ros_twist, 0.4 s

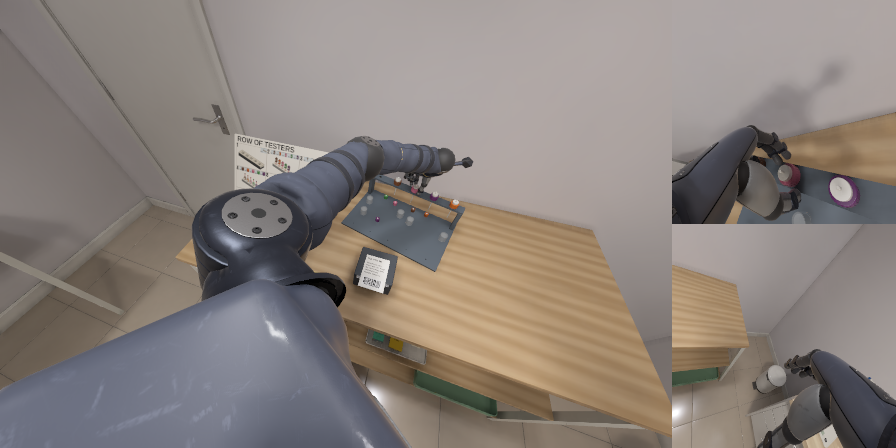R 352 -437 525, 0 0 -100, 100 0 0, 96, tips 15 -12 123, 21 106 124, 4 106 125, -13 107 122, -28 104 102. L 669 521 127, 0 0 -100, -36 -93 0, 41, tips 15 -19 124, 24 -74 126, 6 -75 125, -10 -40 66, -21 -39 60. Base. Head 63 51. Camera 85 68 724, 29 56 -77, 89 -46 0

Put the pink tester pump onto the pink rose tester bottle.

right_twist: {linear: {x: 0.000, y: 0.000, z: 0.000}, angular: {x: 0.00, y: 0.00, z: 0.00}}
right_gripper: {position: 0.096}
right_thumb: {thumb_x: 0.000, thumb_y: 0.000, thumb_z: 0.000}
right_index: {index_x: 0.000, index_y: 0.000, index_z: 0.000}
right_middle: {middle_x: 0.000, middle_y: 0.000, middle_z: 0.000}
right_ring: {ring_x: 0.000, ring_y: 0.000, ring_z: 0.000}
right_little: {little_x: 0.000, little_y: 0.000, little_z: 0.000}
left_twist: {linear: {x: -0.001, y: 0.001, z: -0.007}, angular: {x: 0.00, y: 0.00, z: 0.00}}
left_gripper: {position: 0.041}
left_thumb: {thumb_x: 0.000, thumb_y: 0.000, thumb_z: 0.000}
left_index: {index_x: 0.000, index_y: 0.000, index_z: 0.000}
left_middle: {middle_x: 0.000, middle_y: 0.000, middle_z: 0.000}
left_ring: {ring_x: 0.000, ring_y: 0.000, ring_z: 0.000}
left_little: {little_x: 0.000, little_y: 0.000, little_z: 0.000}
cmd_vel: {linear: {x: 0.000, y: 0.000}, angular: {z: 0.000}}
head: {pan: 0.00, tilt: 0.00}
